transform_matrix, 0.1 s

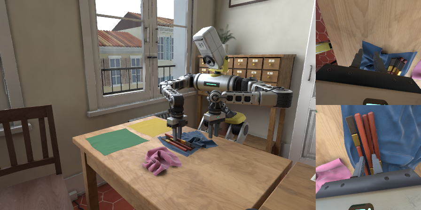R 509 47 778, 0 1 -100, -99 10 0, 22. L 389 194 803, 0 0 -100, 97 -23 0, 32. Base. Camera 1269 690 1210, -67 -70 -24, -72 69 -1
right matrix: -0.105 -0.995 -0.003 0.509 -0.995 0.105 0.006 0.047 -0.005 0.003 -1.000 0.778; gripper: 0.022
left matrix: 0.235 0.972 -0.001 0.389 0.972 -0.235 -0.001 0.194 -0.001 0.000 -1.000 0.803; gripper: 0.032
base: 0.000 0.000 0.000

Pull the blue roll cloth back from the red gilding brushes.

right matrix: -0.113 -0.994 -0.002 0.504 -0.994 0.113 0.007 0.044 -0.006 0.003 -1.000 0.799; gripper: 0.026
